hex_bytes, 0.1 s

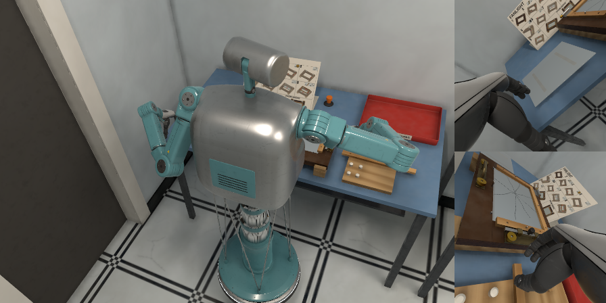R 453 1270 1218, -1 100 0, -45 -1 89, 37, tips 15 21 125, 21 72 125, 4 73 125. L -388 1205 1349, 0 100 0, -43 0 -90, 96, tips 15 12 123, 21 -106 124, 4 -106 125. Base. Camera 1401, -7 72 69, 100 9 0

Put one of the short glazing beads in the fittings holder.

8938A27DA8097FF73D9E7800800800800800800800800800800800800800800800000800800800800800800800800800800800800
